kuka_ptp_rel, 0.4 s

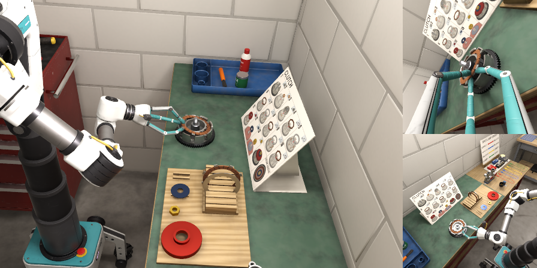R joints 45 5 -113 94 -29 -84 -74, 489 214 69, 90 26 -36, -34 -10 -93, 14, tips 0 -3 197, 15 12 200, -15 12 200. Torso joints 498. Base. Camera 531 -932 977, 2 77 -64, 100 2 7

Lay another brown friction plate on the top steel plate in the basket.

PTP_REL {A1 -0.63, A2 0.39, A3 -0.21, A4 2.23, A5 -0.19, A6 -1.88, A7 -1.06}
GRIP(31.4)
SET_thumb({thumb_x 0.0, thumb_y -15.6, thumb_z 1.3})
SET_index({index_x 4.7, index_y 1.2, index_z -1.0})
SET_middle({middle_x -4.8, middle_y 2.1, middle_z -1.0})
